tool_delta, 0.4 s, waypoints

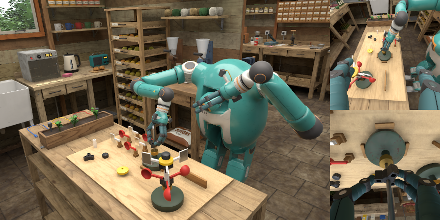R -75 577 1075, -31 88 -35, 72 -3 -69, 38, tips 0 -27 145, 12 28 146, -12 28 147. L 157 332 899, -61 62 49, 69 11 71, 126, tips 0 75 145, 12 -74 147, -12 -74 147. Base. Camera 715, -1 36 93, 100 3 0

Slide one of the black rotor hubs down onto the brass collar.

R513500525500500500485t500515495i500488497m500487497 L500500500500500500500 B500500500
